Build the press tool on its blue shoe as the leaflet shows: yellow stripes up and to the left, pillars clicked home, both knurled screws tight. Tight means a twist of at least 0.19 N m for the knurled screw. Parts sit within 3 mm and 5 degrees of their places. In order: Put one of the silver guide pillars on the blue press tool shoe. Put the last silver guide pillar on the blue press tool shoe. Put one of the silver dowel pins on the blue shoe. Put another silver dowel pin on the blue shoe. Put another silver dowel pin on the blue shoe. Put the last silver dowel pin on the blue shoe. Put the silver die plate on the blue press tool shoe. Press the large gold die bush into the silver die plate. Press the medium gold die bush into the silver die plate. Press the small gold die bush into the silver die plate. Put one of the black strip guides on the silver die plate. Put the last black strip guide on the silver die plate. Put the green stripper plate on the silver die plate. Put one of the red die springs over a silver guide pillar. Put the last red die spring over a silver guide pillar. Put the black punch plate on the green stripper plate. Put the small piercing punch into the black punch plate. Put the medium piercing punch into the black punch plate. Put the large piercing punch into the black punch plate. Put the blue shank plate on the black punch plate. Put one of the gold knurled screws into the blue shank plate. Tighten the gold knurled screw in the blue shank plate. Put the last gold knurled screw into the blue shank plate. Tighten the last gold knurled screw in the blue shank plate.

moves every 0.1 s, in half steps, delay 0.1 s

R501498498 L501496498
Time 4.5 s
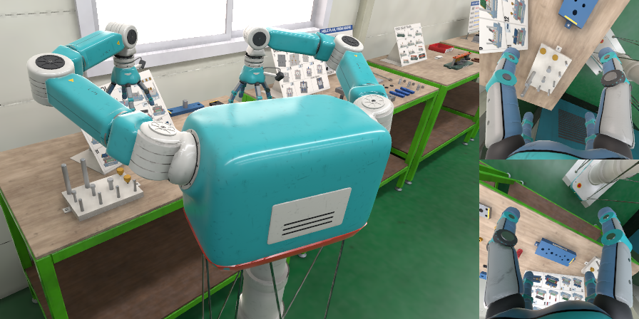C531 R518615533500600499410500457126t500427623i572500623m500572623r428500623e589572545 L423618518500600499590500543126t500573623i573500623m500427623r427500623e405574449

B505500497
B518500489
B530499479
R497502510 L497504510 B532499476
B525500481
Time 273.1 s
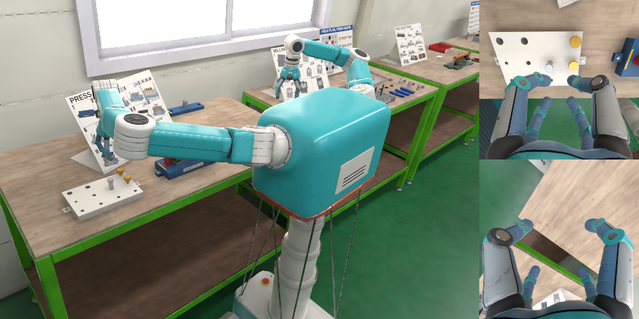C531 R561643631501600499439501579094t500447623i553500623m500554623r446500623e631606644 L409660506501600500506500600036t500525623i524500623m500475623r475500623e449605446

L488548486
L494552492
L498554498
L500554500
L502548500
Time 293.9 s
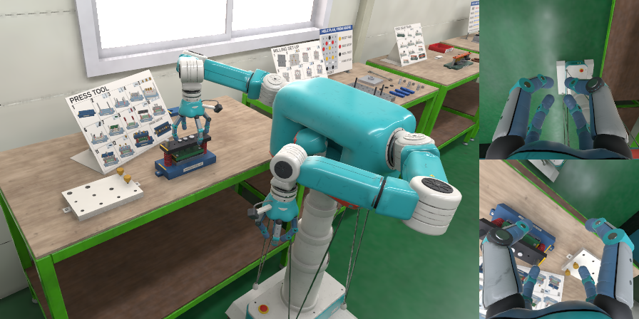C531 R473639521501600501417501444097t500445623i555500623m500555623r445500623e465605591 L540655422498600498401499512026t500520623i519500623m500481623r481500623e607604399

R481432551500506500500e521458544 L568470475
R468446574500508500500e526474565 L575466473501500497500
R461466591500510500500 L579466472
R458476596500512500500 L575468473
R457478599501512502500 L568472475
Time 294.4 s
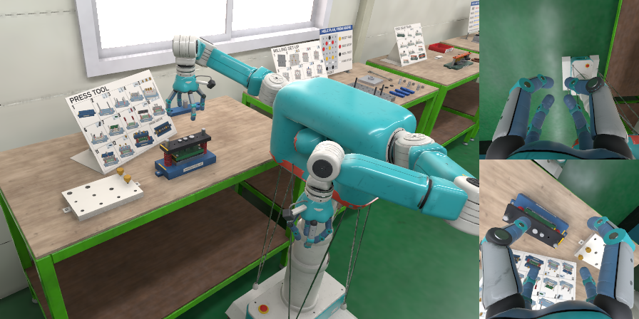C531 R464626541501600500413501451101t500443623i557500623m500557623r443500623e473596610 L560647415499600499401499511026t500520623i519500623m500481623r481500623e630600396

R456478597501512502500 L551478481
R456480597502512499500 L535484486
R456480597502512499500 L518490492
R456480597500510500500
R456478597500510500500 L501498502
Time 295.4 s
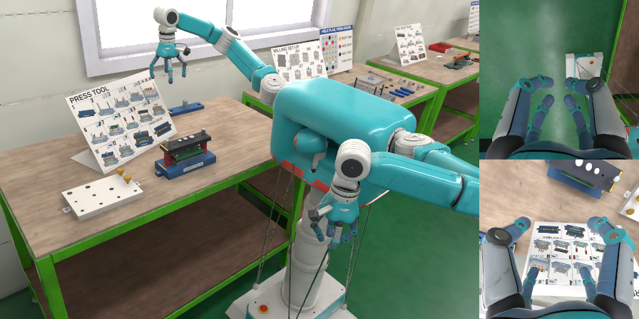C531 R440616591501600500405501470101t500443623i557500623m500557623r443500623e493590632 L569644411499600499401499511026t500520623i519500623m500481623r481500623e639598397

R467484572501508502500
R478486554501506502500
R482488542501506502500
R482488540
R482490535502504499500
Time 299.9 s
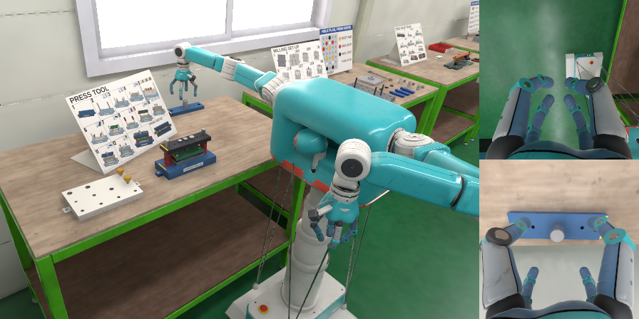C531 R441675686501600499400501509101t500443623i557500623m500557623r443500623e501624646 L569644411499600499401499511026t500520623i519500623m500481623r481500623e639598397

hold
R504512499
R508528497500502500500
R509538497
R508538497498502501500
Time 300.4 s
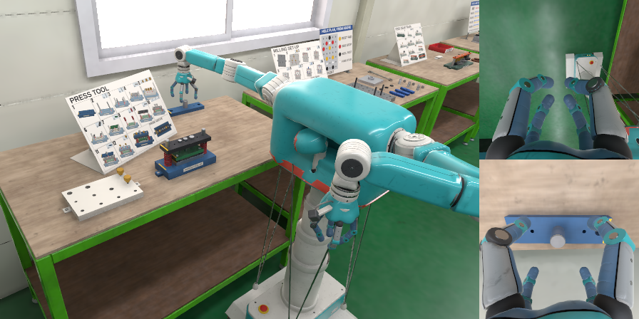C531 R442680685501600499400501510101t500443623i557500623m500557623r443500623e503627648 L569644411499600499401499511026t500520623i519500623m500481623r481500623e639598397

R506536500
R503534501
R501532502
R500532500
R500530500
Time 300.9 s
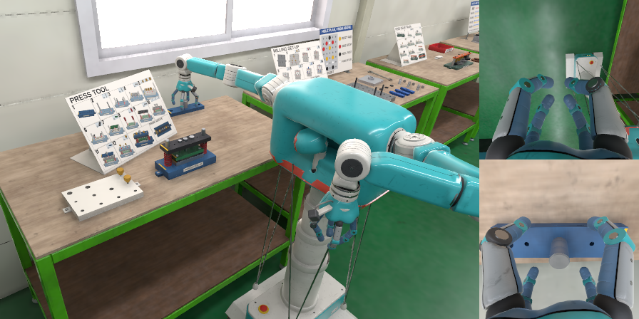C531 R443690685501600498401501510101t500443623i557500623m500557623r443500623e503633647 L569644411499600499401499511026t500520623i519500623m500481623r481500623e639598397

R501526502
R501514502
hold
R500498500
hold
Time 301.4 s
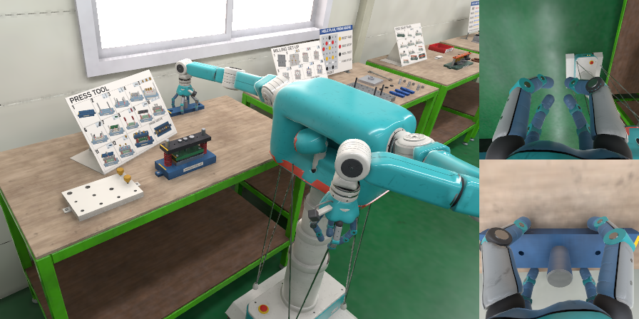C531 R443694685501600498401501510101t500443623i557500623m500557623r443500623e502635646 L569644411499600499401499511026t500520623i519500623m500481623r481500623e639598397

R500498500t500507500i497500500m500496500r504500500
Rt500508500i496500500m500495500r505500500
Ri496500500m500495500
Rt500502500i496500500m500495500r505500500
Rt500495500i496500500m500495500r505500500
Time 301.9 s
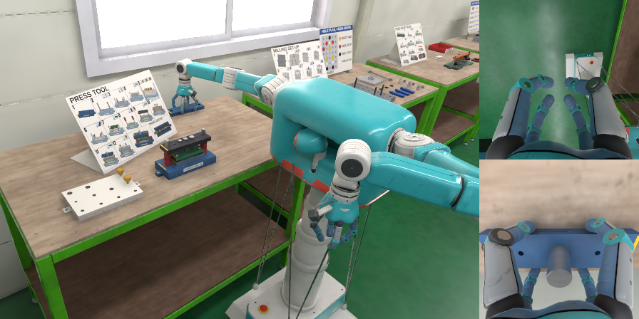C531 R443694685501600498401501510090t500449623i553500623m500552623r447500623e502635646 L569644411499600499401499511026t500520623i519500623m500481623r481500623e639598397

Ri496500500m500495500r505500500
Rt500496500i495500500m500495500r505500500
Ri501500500m500495500r505500500
Ri501500500m500495500r505500500
Rm500495500r505500500
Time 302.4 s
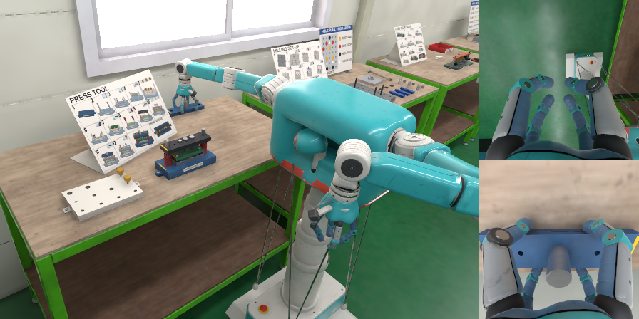C531 R443694685501600498401501510087t500444623i552500623m500546623r454500623e502635646 L569644411499600499401499511026t500520623i519500623m500481623r481500623e639598397

Rm500495500r505500500
Rt500503500m500499500r501500500
Rt500513500i487500500m500488499r512500499
Rt500524498i470500496m500473493r528500493
Rt500533493i456500487m500459483r542500483
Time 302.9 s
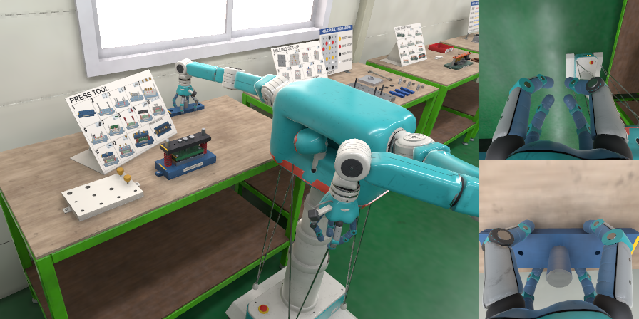C531 R443694685501600498401501510077t500451623i549500624m500542623r458500623e502635646 L569644411499600499401499511026t500520623i519500623m500481623r481500623e639598397

Rt500533492i453500484m500456480r544500480
R502494499
R502478499t500531492i455500484m500458481
R502458499r542500481
R499426498
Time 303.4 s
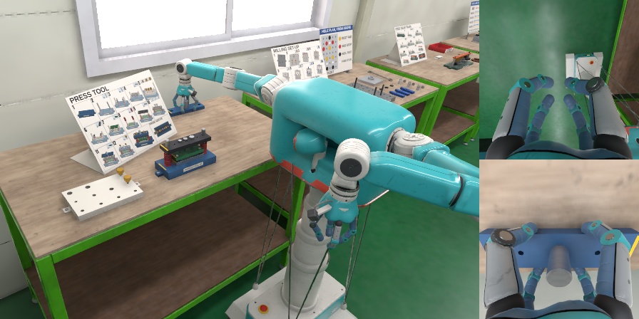C531 R443693686501600498401502511074t500453623i548500623m500541623r459500623e504634647 L568644412499600499401500511026t500520623i519500623m500481623r481500623e639598397

R498400494
R501378489
R504376482
R511394456500498500500
R520418434e546486525
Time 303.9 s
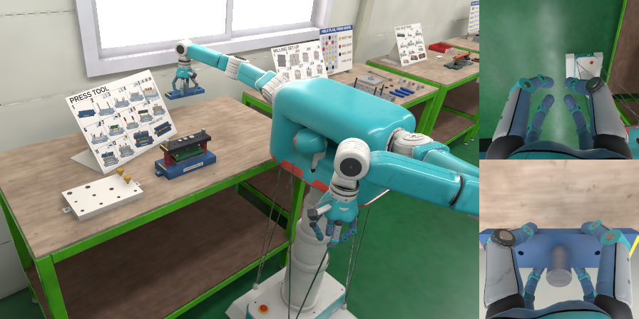C531 R444666681501600498400501510074t500453623i548500623m500541623r459500623e508622651 L568643412499600499401500511026t500520623i519500623m500481623r481500623e639598397

R529442415e553500527
R531462403e549508522
R534476398
R531478397500498500500
R529480398
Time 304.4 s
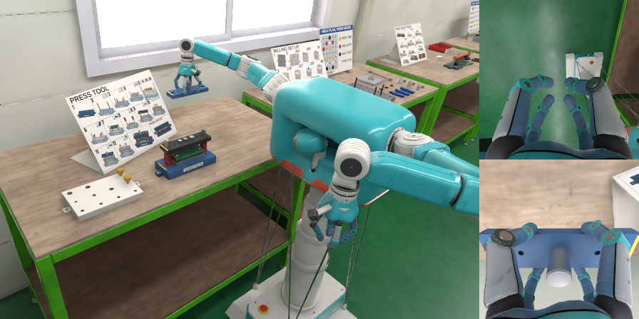C531 R451659656501600499400501509074t500453623i548500623m500541623r459500623e520626656 L568644412499600499401500511026t500520623i519500623m500481623r481500623e639598397

R527480396e511512503
R524480395e505490503
R520478396498498501500e494478500
R517478393e484484495
R515478394e472486490
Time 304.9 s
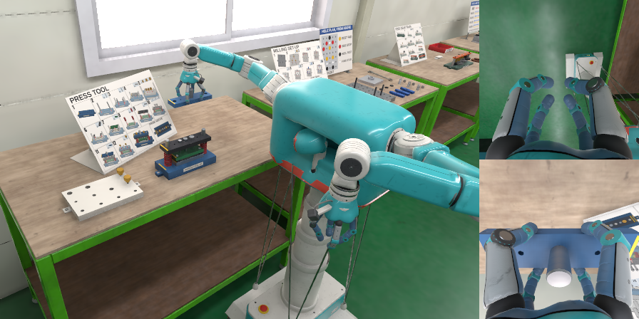C531 R457656628501600500400501508074t500453623i548500623m500541623r459500623e519624656 L568644412499600499401500511026t500520623i519500623m500481623r481500623e639599397

R511478393i455501484m500458482r542501481
R509478394498498501500i455501484r542501481
R509476394i455501484r542501481
R509476394i455501484r542501481
R509478394i455502484r542501481
